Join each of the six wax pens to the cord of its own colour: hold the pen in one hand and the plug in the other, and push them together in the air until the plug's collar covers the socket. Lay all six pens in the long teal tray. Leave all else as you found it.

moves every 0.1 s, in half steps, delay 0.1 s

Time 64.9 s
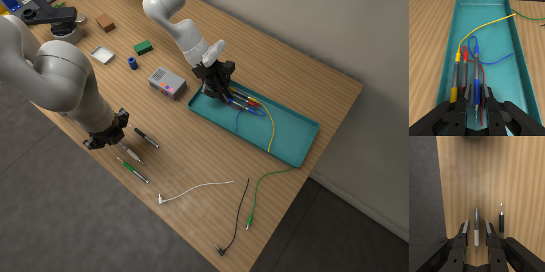C566 R430648312487598511564500576026e403500297 L512657352552579467447500415019e421557428

R500508500 L500494500
R502532500 L497476503
R502550500 L493454504
R500548500 L491438504
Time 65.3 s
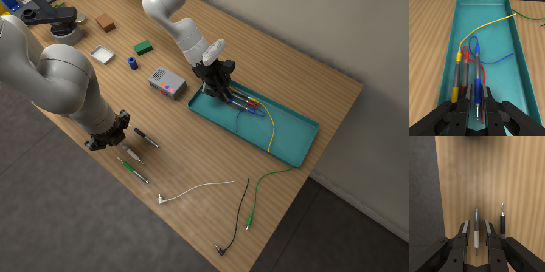C566 R430651311487598511565500576026e406502295 L511656353552579467447500415017e421556428

R500536500 L491444504
R500518502 L495470503
hold
hold
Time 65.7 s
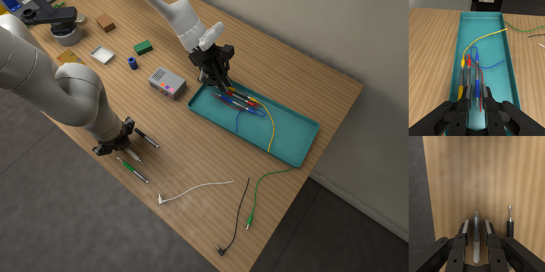C566 R430660312487598512564500576026e415507291 L510644353552579467447500415017e418548431

hold
R500500498500498500500
R500500498500498500474 L500498502500500500517
hold
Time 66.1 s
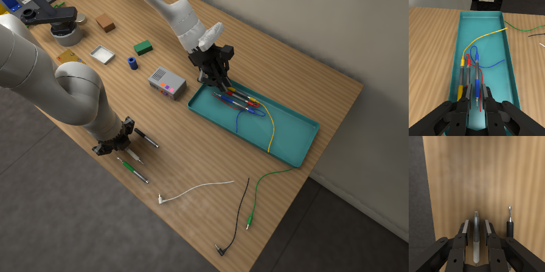C566 R430659312487598511564500577026e415507291 L510645353552579467447500415017e418548431

L500500500
hold
hold
R506476501498506500500 L482496494492496508500
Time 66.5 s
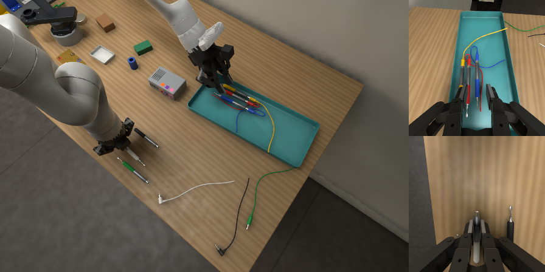C566 R430659311487598511564500577011e415507291 L510644353552579467447500415034e418548431

R513444501497514503500 L458488485477492517500
R532442505495530505500 L446480479464490524500
R552462513496546509500e520482543 L447484483458486532500
R563482515494556511500e558494549 L449488483456486532500
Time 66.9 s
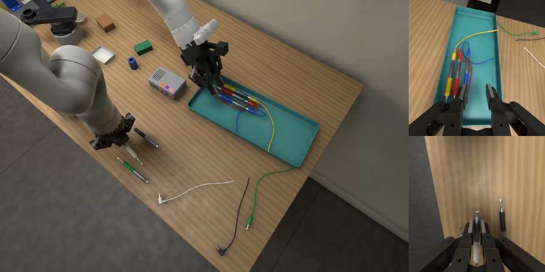C566 R433650312486599510573503568011e409501298 L502642350545578457452480414034e420541436

R562492513492560512500e571500554 L446488477455488528500
R560498513495560513500e566506541 L458496475462492523500
R558498512497558513500 L482510473471494517500
R552500511497558513500 L496512480482498510500
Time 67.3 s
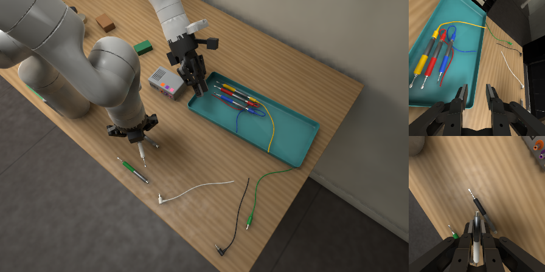C566 R447648315482598513595513529011e423501308 L491640345535570437468446422034e430537449

R549500510499558515500 L498508492
R549500510501558514500
R547500508503560514500
R545502508505560513500
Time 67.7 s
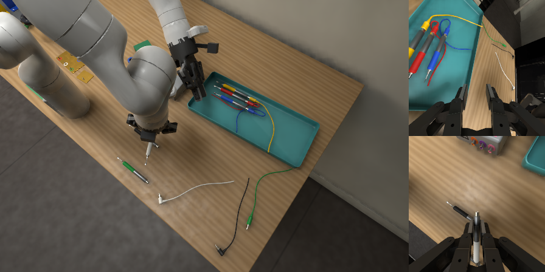C566 R458648317479596520596524484011e433505310 L491641343532566432471439426034e436540452

R545502508507558513500
R545500510508558510500e517522476
R545500508508560510500
R544500507510560510500
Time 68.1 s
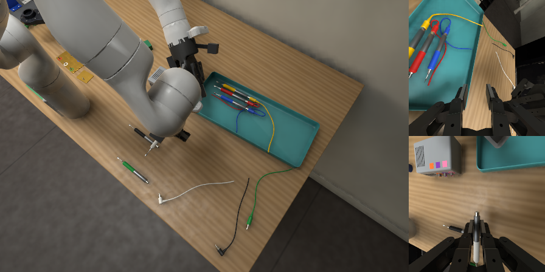C566 R468648319482593534576535445011e438510307 L491642343532566432471439426034e437541453

R544500507512558508500
R547500508513560505500 L500500500
R547500510513560505500
R547500508513560503500
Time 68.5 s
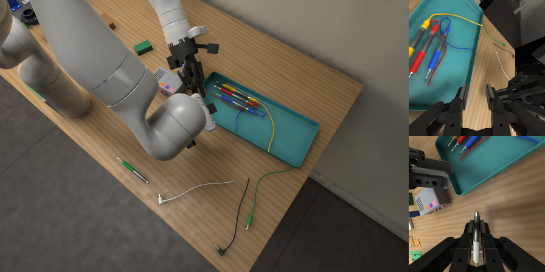C566 R479648322495588547541545421011e441514303 L491642343532566432471439426034e437540453

R549500510515560501500e486506472
R554500513514560499500e482504473
R557498516514560499500
R554488529514556497500
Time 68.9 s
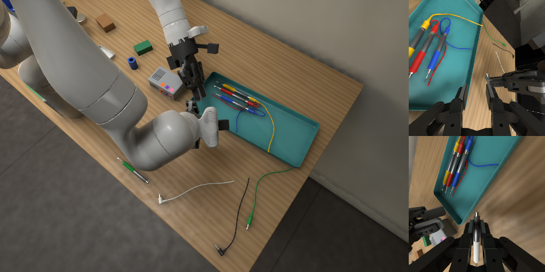C566 R491648324516583553501554416011e439515298 L491642343532566432471439426034e437541453

R544478543511550495500e471482496
R525472548507536496500e466476503
R503472542e472474514
R494478530
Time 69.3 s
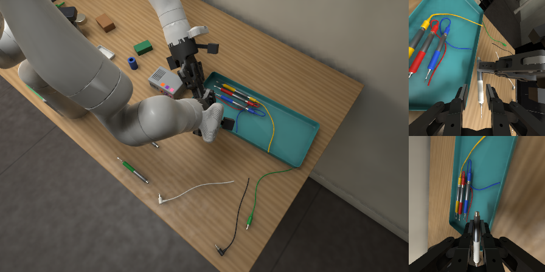C566 R500644332536578551472561426011e435512298 L491642343532566432471439426034e437541453

hold
hold
R498500500500500500500 L500500500500498500466
hold
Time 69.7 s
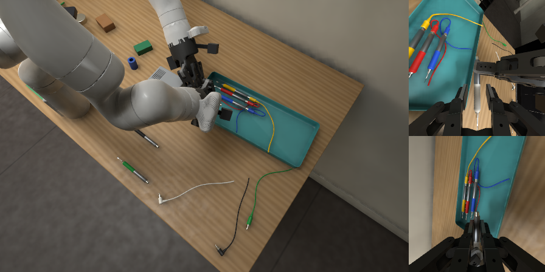C566 R500641336538578551472562426011e432510300 L491642343532566432471439426034e437541453

hold
hold
hold
hold
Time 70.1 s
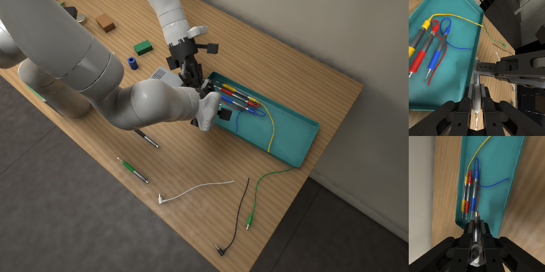C566 R499642336538578550472561426011e432510300 L490642343533566432472439426011e436540452

hold
hold
R500500500500500500515
hold
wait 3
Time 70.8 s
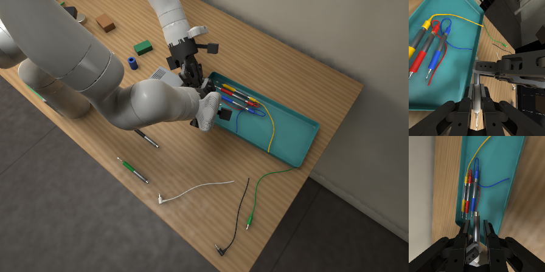C566 R499642336538578550472561426026e432510300 L491642343533566433472439426011e436540452

hold
R501494496
R503474479500502502500
R503460456497504505500
R482476428493508516500
